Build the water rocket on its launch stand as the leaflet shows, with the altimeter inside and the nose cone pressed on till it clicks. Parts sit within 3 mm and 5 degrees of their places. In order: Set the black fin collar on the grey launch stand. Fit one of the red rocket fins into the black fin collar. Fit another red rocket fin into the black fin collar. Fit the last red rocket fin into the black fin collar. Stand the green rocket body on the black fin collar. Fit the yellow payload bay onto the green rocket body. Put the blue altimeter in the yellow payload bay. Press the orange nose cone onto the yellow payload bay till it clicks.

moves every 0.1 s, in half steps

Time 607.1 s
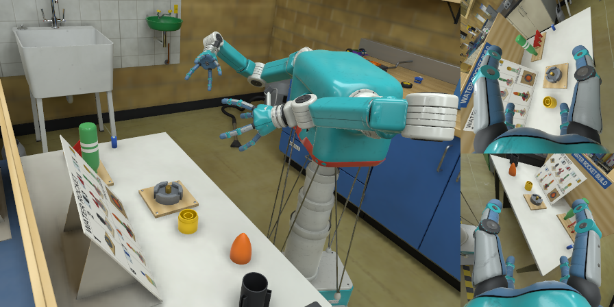C529 R483615615487545411409530528126t500427623i572500623m500572623r428500623e546630685 L510607488417542537539497592126t500573623i573500623m500427623r427500623e603563418

R502498500 L502496500t500499500i499500500m500501500r501500500
L502478498496500501500t500491500i491500500m500509500r509500500
L503452494490498499500t500488500i488500500m500512500r512500500
L511438474481496496500t500489500i489500500m500511500r511500500
L522440453477496495500t500492500i489500500m500511500r511500500
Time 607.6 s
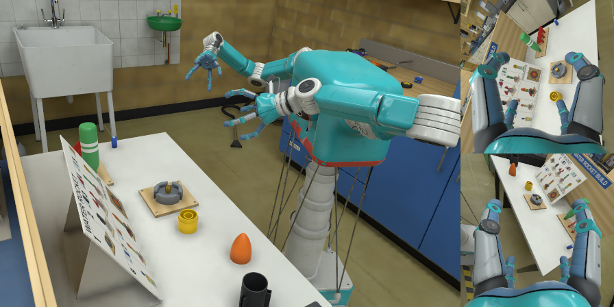C529 R483615615487545411409530528126t500427623i572500623m500572623r428500623e546630685 L512597483417547530537505593107t500560623i560500623m500440623r440500623e607564417

L532452437473498491500t500494500i490500500m500510500r510500500
L542482420468500488500t500495500i496500500m500504500r504500500
L548510407466500486500t500495500i496500500m500504500r504500500
L547528399464502485500t500501500i493500500m500507500r507500500e553572491
L541536398463502483500t500486500i471500496m500529496r529500496e548556498
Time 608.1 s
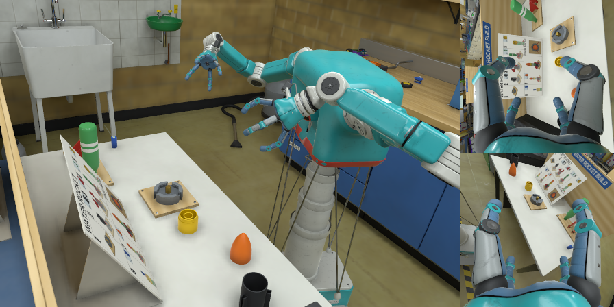C529 R483615615487545411409530528126t500427623i572500623m500572623r428500623e546630685 L523598459424563514539528587090t500554624i549500623m500451623r451500623e620583413

L535544399465502480500t500498500i499500500m500501500r501500500e543544502
L529548399469504480500t500489499i491500499m500509499r509500499e537534505
R500496500 L523552400473504479500t500504500i514500501m500486501r486500501e529524506
L519554401475504481500t500504500e529516506
L513558399482504484500e525520505
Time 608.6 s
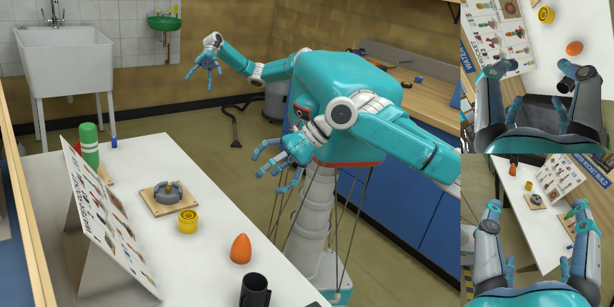C529 R483615615487545411409530528126t500427623i572500623m500572623r428500623e545630685 L530613431437578498549542576085t500550624i549500624m500451624r451500624e630592414

L509562402489502489500e519520508
L506568404493502495500
L506572408
L503576415
L504586425
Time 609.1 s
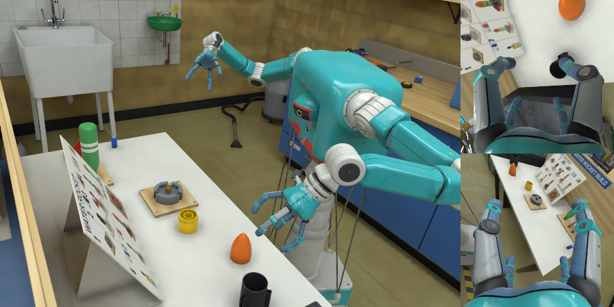C529 R483615615487545411409530528126t500427623i572500623m500572623r428500623e546630685 L531634406440580497552542574089t500551624i551500624m500449624r449500624e635599416

L503590443
L503588461
L503570479
L503548492
L502522498e500500500
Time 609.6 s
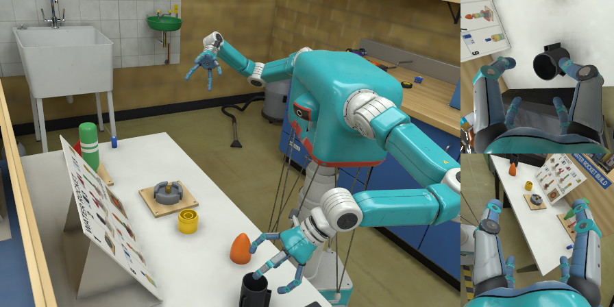C529 R483615615487545411409530528126t500427623i572500623m500572623r428500623e546630685 L532653398440580496552543574089t500551624i551500624m500449624r449500624e635606416

L500504502e498492498
Le496496499
hold
hold
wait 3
L502494500
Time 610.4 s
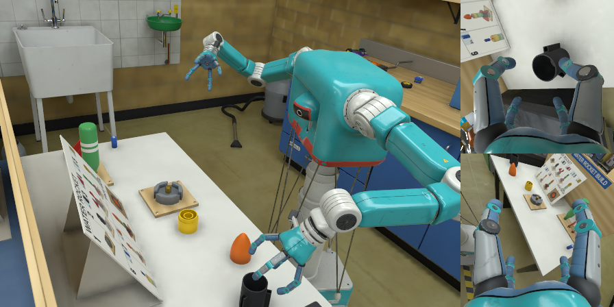C529 R483615615487545411409530528126t500427623i572500623m500572623r428500623e546629685 L532653399440580496552543574089t500551624i551500624m500449624r449500624e635605416

hold
hold
hold
L486508504
L473518510
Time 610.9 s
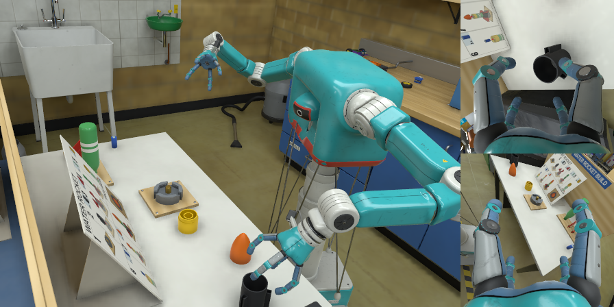C529 R483615615487545411409530528126t500427623i572500623m500572623r428500623e546629685 L530654399440580496552543574089t500551624i551500624m500449624r449500624e634605416

L477532507
L490542503
L500546502
L502542502
L502538500
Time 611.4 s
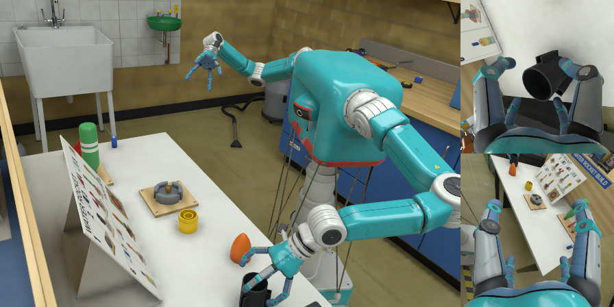C529 R483615615487545411409530528126t500427623i572500623m500572623r428500623e546629685 L527666400440580496552543574089t500551624i551500624m500449624r449500624e630609415

L502530500
L500516500
hold
L502498500
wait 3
Lt500495500i496500500m500504500r504500500
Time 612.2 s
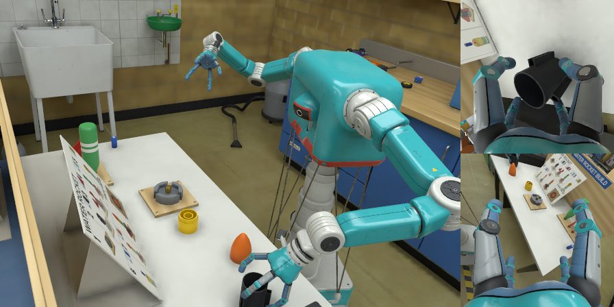C529 R482615615487545411409530528126t500427623i572500623m500572623r428500623e546629685 L528669400440580496552543574089t500551624i551500624m500449624r449500624e630612416

hold
Li496500500m500504500r504500500
Li496500500m500504500r504500500
Lt500498500i495500500m500505500r505500500
hold
Lt500496500i495500500m500505500r505500500
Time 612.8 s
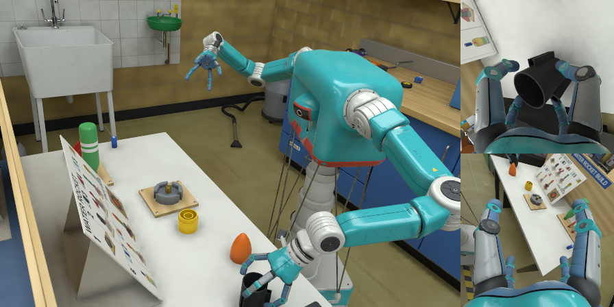C529 R483615615487545411409530528126t500427623i572500623m500572623r428500623e546629685 L528669400440580496552543574076t500545624i544500624m500456624r456500624e630612416

Lt500495500i495500500m500505500r505500500
Li495500500m500505500r505500500
Lt500495500i495500500m500505500r505500500
Lt500494500i495500500m500505500r505500500
Lt500494500i499500500m500502500r506500500
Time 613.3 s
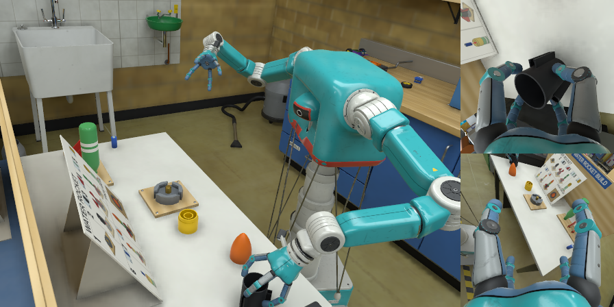C529 R483615615487545411409530528126t500427623i572500623m500572623r428500623e546629685 L528669400440580496552543574064t500539624i539500624m500461624r462500624e630612416

Lt500496499i494500499m500506499r506500499
Lt500491497i485500496m500515496r514500496
Lt500485495i476500493m500523493r522500493
Lt500484495i476500492m500524492r523500492
L497484504i477500493m500523493
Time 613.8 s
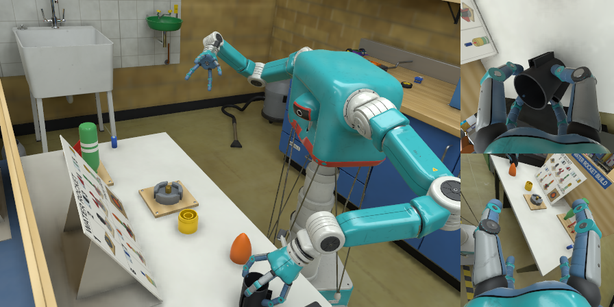C529 R483615615487545411409530528126t500427623i572500623m500572623r428500623e546629685 L528669400440580496552543574060t500537623i537500623m500463623r464500623e630612416

L488462514r522500493
L468450534
L446452562500502500500
L428460578500504500500
L420470583500506500500e424514490
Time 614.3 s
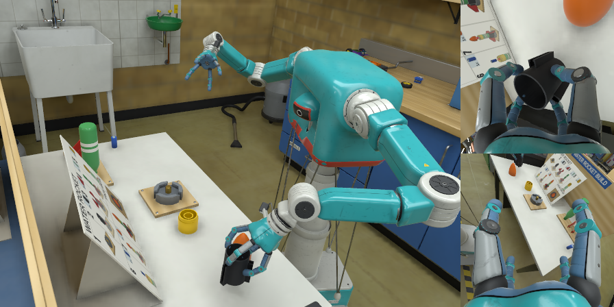C529 R482615615487545411409530528126t500427623i572500623m500572623r428500623e546629685 L514658414440580497553543573060t500537623i537500623m500463623r464500623e621608413

L423476587500508500500e417530497
L423478589500508500500e414538503
L425478590500510502500
L427480592500512502500
L430480596500512500500
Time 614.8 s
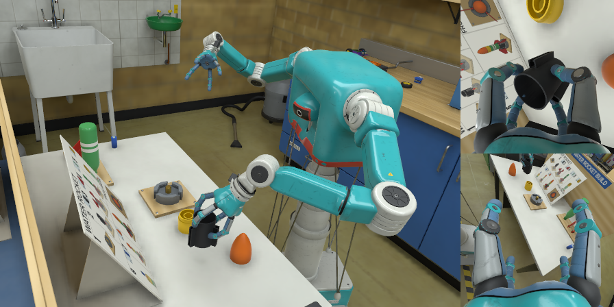C529 R482615615487545411409530528126t500427623i572500623m500572623r428500623e546629685 L493653439440580502559543568060t500537623i537500623m500463623r464500623e597617414

L434482597502510500500
L439482601502510500500
L443482600500510500500e409530544
L445482604500510502500
L450484607500510502500
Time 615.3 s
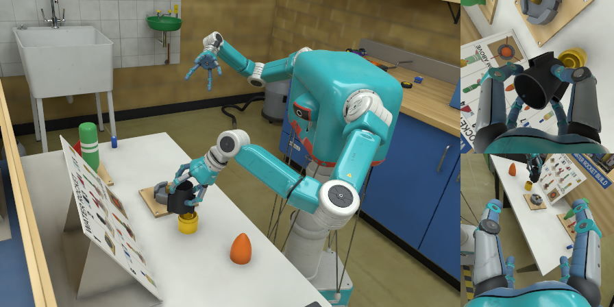C529 R482615615487545411409530528126t500427623i572500623m500572623r428500623e546630685 L476649467440580508565543562060t500537623i537500623m500463623r464500623e571625425

L453486607500510500500
L454488609500510500500
L455494605500506502500e428512570
L458502598500504502500e439514571
L470514579e455512558
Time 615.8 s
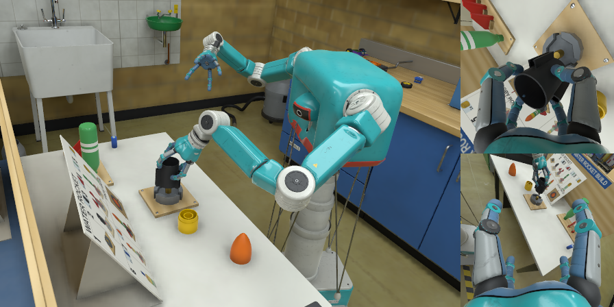C529 R482615615487545411409530528126t500427623i572500623m500572623r428500623e546629685 L464649496441580512569543558060t500537623i537500623m500463623r464500623e550627443

L482526549500502500500e479514537
L493524523
hold
hold
hold
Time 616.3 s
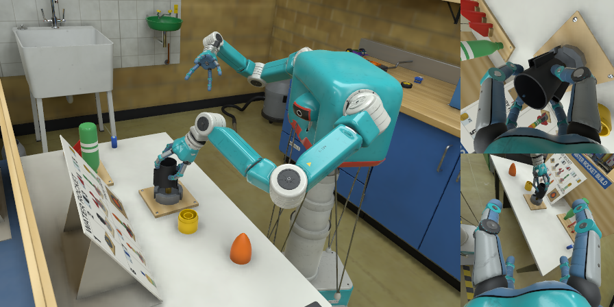C529 R482615615487545411409530528126t500427623i572500623m500572623r428500623e546630685 L462653500441580512570543558060t500537623i537500623m500463623r464500623e547629448

hold
hold
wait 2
L502500500
L502504500500498498500
L502508500
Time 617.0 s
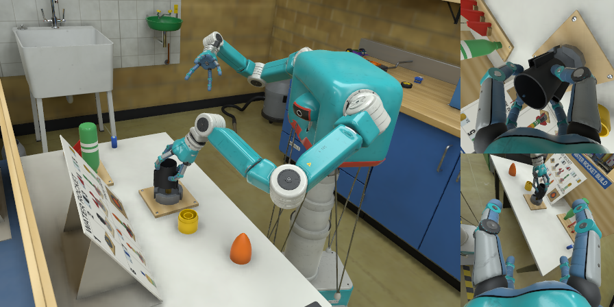C529 R482615615487545411409530528126t500427623i572500623m500572623r428500623e546630685 L462654500442580512570542558060t500537623i537500623m500463623r464500623e547630448

L504508501500500498500
L504508501499500496500
L504508499499498496500
L504508499
L504508499500498498500
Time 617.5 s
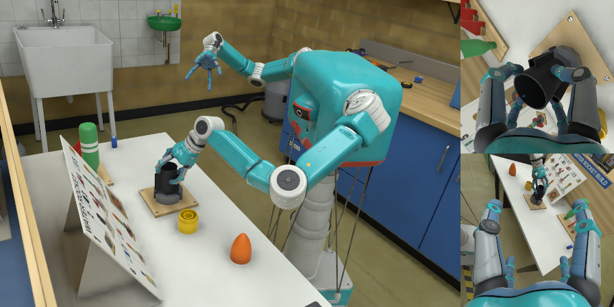C529 R482615615487545411409530528126t500427623i572500623m500572623r428500623e546630685 L463657500443582511570541559060t500537623i537500623m500463623r464500623e547630449

L502506502
L502504502
L502504500
L502506500
L502508500
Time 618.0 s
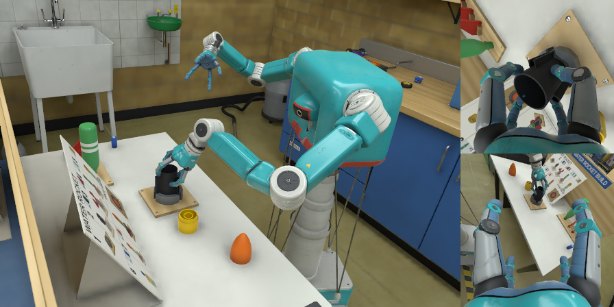C529 R482615615487545411409530528126t500427623i572500623m500572623r428500623e546630685 L463660500444582511570540559060t500537623i537500623m500463623r464500623e548631449

L500508500
L500508500
L502506500500500500500
L502506500
L500504500
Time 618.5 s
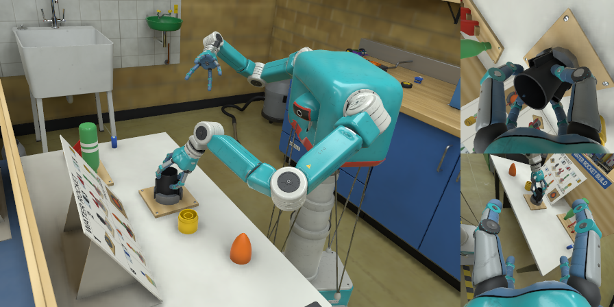C529 R483615615487545411409530528126t500427623i572500623m500572623r428500623e546630685 L463662500444582511570540559060t500537623i537500623m500464623r464500623e548632449

L502498500
L500496500
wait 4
L500500500t500486497i480499495m501520495r520499494
Lt500494499i491499498m500509498r509499498
Lt500501500i501500500m500499500r499500500
L500494500t500502500i502500500m500498500r498500500
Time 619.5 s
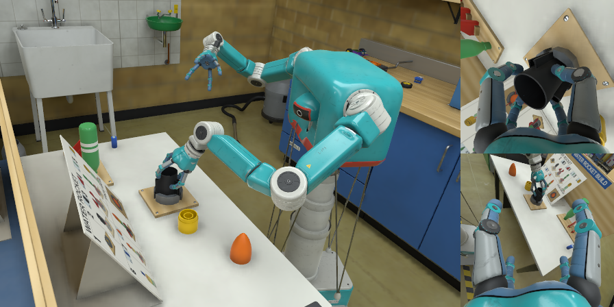C529 R483615615487545411409530528126t500427623i572500623m500572623r428500623e546630685 L463662500444582511570540559062t500538623i538500623m500463623r463500623e548632449

L500468500t500503500i502500500m500497500r497500500
L500438500t500503500i503500500m500497500r497500500
L503410494t500509500i509500500m500491500r491500500
L506396481500498502500t500507500i508500500e488458483
L514410456501494510500
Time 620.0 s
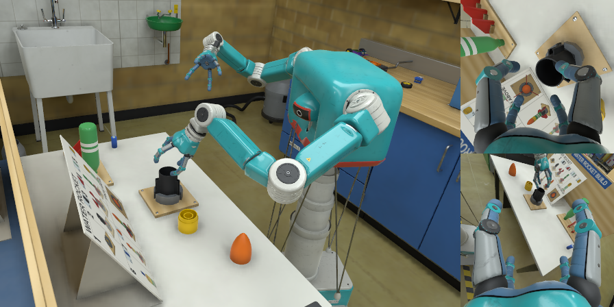C529 R482615615487545411409530528126t500427623i572500623m500572623r428500623e546630685 L463644498443582510569541559078t500547623i545500623m500455623r455500623e545624447

L522434435502490514500t500501500
L522454439502492512500
L517466459501496506500
L510480481
hold
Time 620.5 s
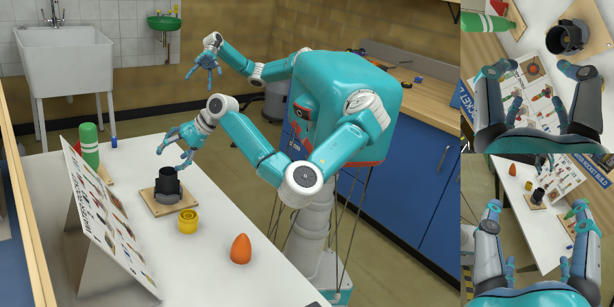C529 R482615615487545411409530528126t500427623i572500623m500572623r428500623e546630685 L468633486436577508563545563082t500548623i547500623m500453623r453500623e551620437

hold
hold
R502492500 L500492502e500490498
R502480500e503480504 L500478502e502458488
R502464500e503462504 L502462500500500502500e505426479
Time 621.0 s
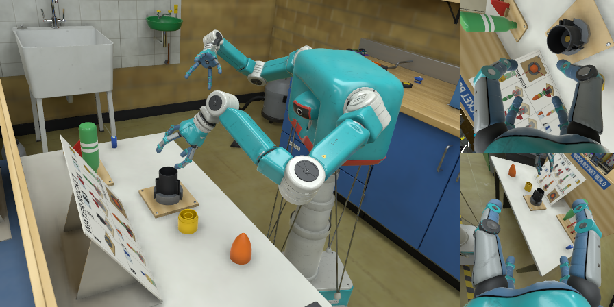C529 R482612615487545411409530528126t500427623i572500623m500572623r428500623e546628685 L467630486436577508563545563082t500548623i547500623m500452623r453500623e551616436

R502450502e503452504 L504450499e506414481
R502442500e501446504 L504444499e502416488
R502450500e500452502 L502450500e501428492
R502456500e502458502 L500456500e501438496
R502462500e504460501 L500460502e502444498
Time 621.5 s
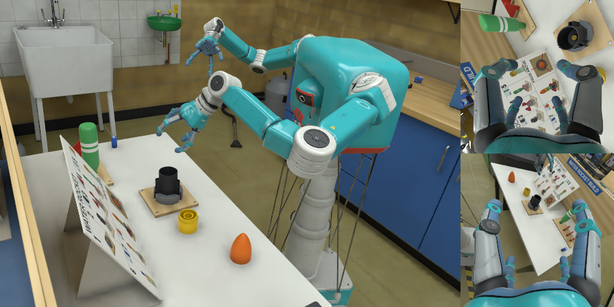C529 R482599615487545411409530528126t500427623i572500623m500572623r428500623e546614686 L467617486436576508562546563082t500548623i547500623m500452623r453500623e552595432

R502462502e504458501 L502462500e501442496
R502470502e506464501 L502470500e503446496
R502484500e504480499 L502484500e502466498
hold
R500498500 L502500500500500498500
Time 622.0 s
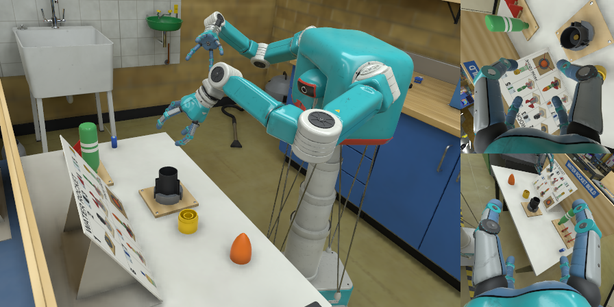C529 R483595615487545411409530528126t500427623i572500623m500572623r428500623e547607686 L467613486436576508562546563082t500548623i547500623m500452623r453500623e553584432

L502496500
hold
hold
B507500500
B519500500
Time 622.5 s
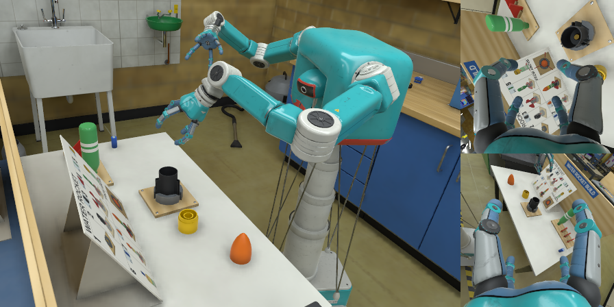C529 R481594615487545411409530528126t500427623i572500623m500572623r428500623e545607686 L466612485436576508562546563082t500548623i547500623m500452623r453500623e551584431

B532500500
B544500500
B553500500
B557500501
B558500501
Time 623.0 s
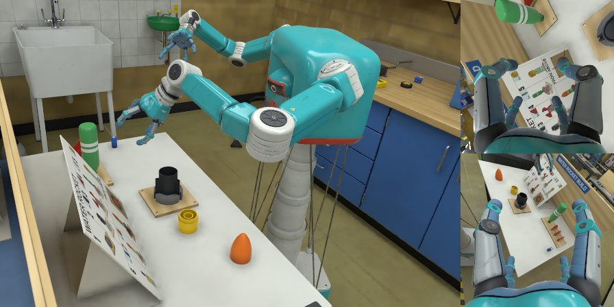C529 R453595612487545411409530528126t500427623i572500623m500572623r428500623e521607683 L439612482437577508563545563082t500548623i547500623m500452623r453500623e527584428

B555500501
B550500501
B539500501
B525500501
B512500501
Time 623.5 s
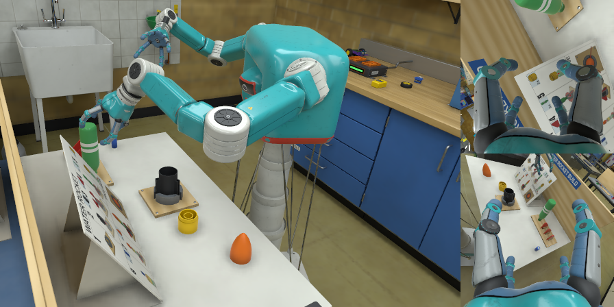C529 R433595609488545411409530528126t500427623i572500623m500572623r428500623e498607680 L418613479437577508563545564082t500548623i547500623m500452623r453500623e505584426

B503500506
B500500516
B500501529
R500498498 B500501541
R500498498 L502498498 B499502550
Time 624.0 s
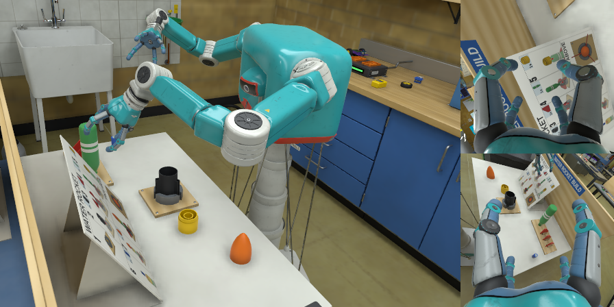C529 R428595598496545411407530519126t500427623i572500623m500572623r428500623e487607676 L426612467436577502556545569082t500548623i547500623m500452623r453500623e513584423

R500498498 L502498498 B499504559
B499506565
R500498498 L500498498 B499508571
B500510575
B500512575
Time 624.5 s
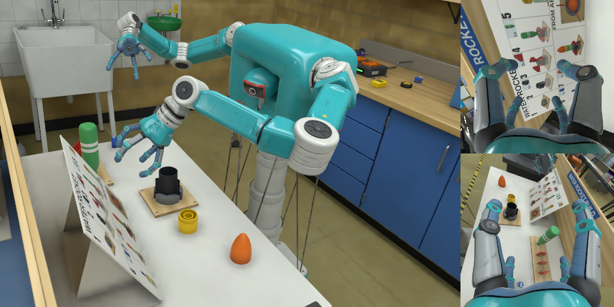C529 R419595565520545413405530494126t500427623i572500623m500572623r428500623e457607656 L452612438438577485536545582082t500548623i547500623m500452623r453500623e547584418

L502498500 B499515570
B499518568
B499520565
B499523557
L498498500 B499525551
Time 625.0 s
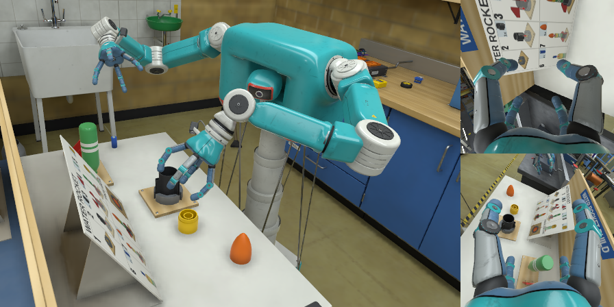C529 R419595533541545420409530471126t500427623i572500623m500572623r428500623e433607630 L482612418443577470515545588082t500548623i547500623m500452623r453500623e580584423

B500527545
L500498502 B501529536
B501530525
B502531515
R503496508 L501494506
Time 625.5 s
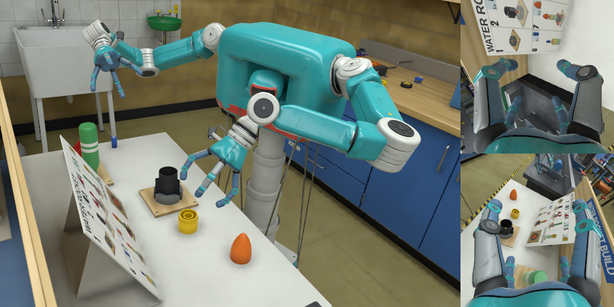C529 R421595523547545424412530463126t500427623i572500623m500572623r428500623e425607619 L494612414446577465507545589082t500548623i547500623m500452623r453500623e593584428

hold
hold
L500496502
hold
hold
